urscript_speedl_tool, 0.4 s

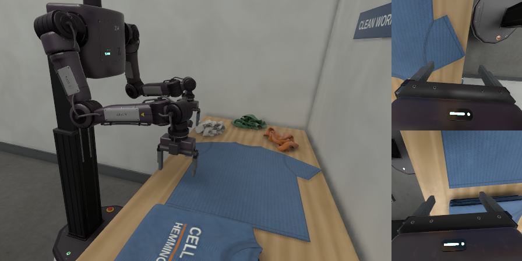R -38 426 725, 0 100 0, 96 0 -27, 110. L -23 425 1237, -1 100 0, -96 -1 27, 110. Base. Camera 1372, 2 36 93, 100 -7 0

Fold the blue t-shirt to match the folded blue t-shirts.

speedl(in_tool([-0.001, 0.000, 0.107, 0.00, 0.00, 0.00]), a=5) # right
rq_move(0) # right
speedl(in_tool([-0.001, -0.002, 0.107, 0.00, 0.00, 0.00]), a=5) # left
rq_move(0) # left
set_base([0.000, 0.000, 0.000])
